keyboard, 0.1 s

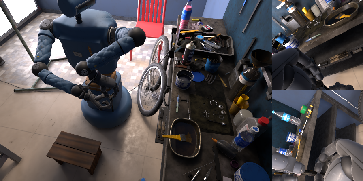R -136 791 592, 97 -4 23, 23 44 -87, 0, tips 17 36 107, 24 52 109, 6 45 63, -14 43 56. L -143 737 590, 0 100 0, -99 0 -12, 13, tips 17 -32 123, 25 -63 125, 6 -61 124, -13 -41 62. Camera 876, 0 76 65, 100 0 0

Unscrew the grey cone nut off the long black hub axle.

L> e11 z7 thumb 0 1 0 middle 0 -1 0
